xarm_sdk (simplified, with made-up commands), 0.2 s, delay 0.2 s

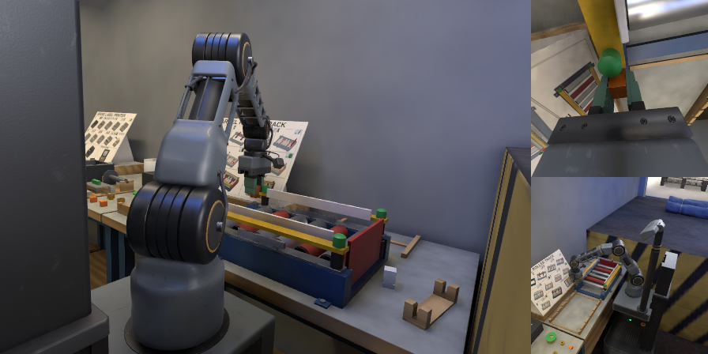R 498 214 102, 1 0 -100, -100 0 -1, 21. Base. Camera -223 -362 299, 79 59 -17, 60 -80 6
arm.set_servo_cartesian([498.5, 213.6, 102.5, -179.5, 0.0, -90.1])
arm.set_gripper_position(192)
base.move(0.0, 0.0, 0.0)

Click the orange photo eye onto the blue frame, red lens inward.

arm.set_servo_cartesian([498.6, 213.6, 96.2, -180.2, 0.0, -89.7])
arm.set_gripper_position(0)
